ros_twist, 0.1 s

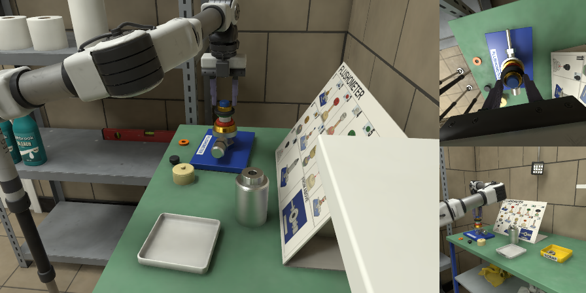R 704 296 158, 1 1 -100, 100 0 1, 42. Base. Camera 786 -557 477, -10 88 -47, 99 11 -1

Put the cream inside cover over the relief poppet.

twist: {linear: {x: -0.027, y: -0.048, z: 0.044}, angular: {x: 0.00, y: 0.00, z: 0.00}}
gripper: {position: 0.074}
cmd_vel: {linear: {x: 0.000, y: 0.000}, angular: {z: 0.00}}
